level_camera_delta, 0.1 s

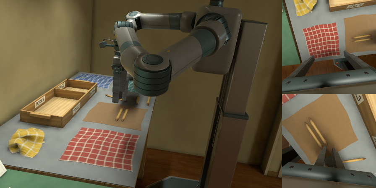R -53 535 1404, 0 100 0, -68 0 74, 25. L -53 376 1027, 0 100 0, 13 0 99, 128. Base. Camera 604, 3 34 94, 99 -10 0

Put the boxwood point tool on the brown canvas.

R492501528500525500500 L500500500500500500500 B500500500
